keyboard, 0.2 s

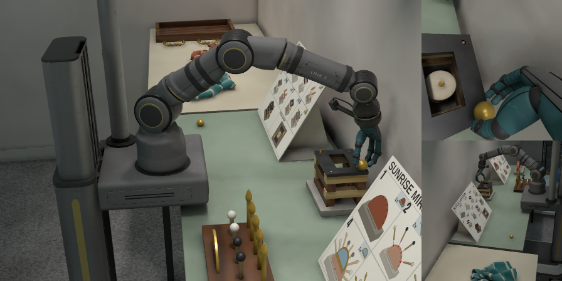R 368 696 1361, -27 94 -21, 75 35 57, 35, tips 13 15 104, 18 63 105, 3 63 105. Base. Camera 836, -1 42 91, 100 3 0

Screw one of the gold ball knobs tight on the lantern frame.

> a1 f1 q22
